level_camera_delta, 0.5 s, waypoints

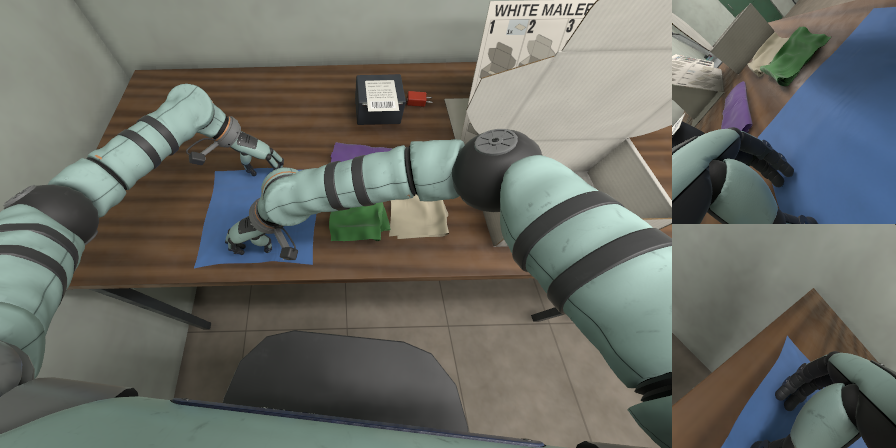R -178 554 237, -1 100 0, -100 -1 -1, 40, tips 13 13 104, 17 66 105, 4 65 105. L -180 553 439, 0 100 0, -100 0 -1, 40, tips 13 -13 105, 18 -65 105, 3 -65 105. Base. Head 6 54. Camera 566, -1 88 47, 100 1 0

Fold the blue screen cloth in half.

R500504500500500500500t500500500i500500500m500500500 L500506500500500500501t500500500i500500500m500500500 B500500500
